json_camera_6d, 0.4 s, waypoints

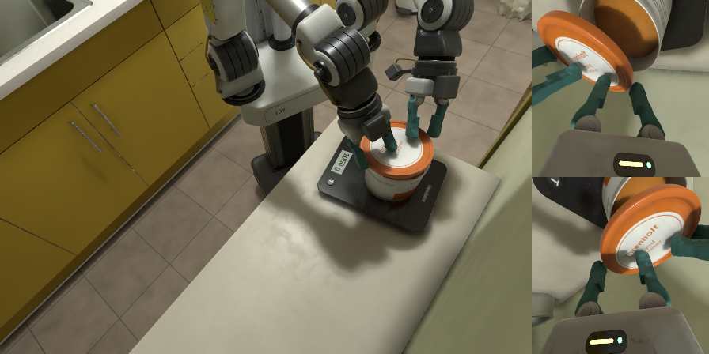R 197 -44 578, 46 66 59, 84 -54 -6, 43. L 287 -86 588, 0 93 36, 97 -8 21, 28. Camera 674, -15 -52 -84
{"right": {"position": [0.197, -0.044, 0.578], "rotation": [-0.282, -0.523, 0.804, 0.841, -0.539, -0.056], "gripper": 0.043}, "left": {"position": [0.287, -0.086, 0.588], "rotation": [-0.225, -0.348, 0.910, 0.974, -0.077, 0.212], "gripper": 0.028}}

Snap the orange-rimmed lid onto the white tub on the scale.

{"right": {"position": [0.218, -0.056, 0.587], "rotation": [-0.298, -0.520, 0.801, 0.828, -0.558, -0.054], "gripper": 0.042}, "left": {"position": [0.304, -0.097, 0.597], "rotation": [-0.238, -0.353, 0.905, 0.971, -0.089, 0.220], "gripper": 0.027}}
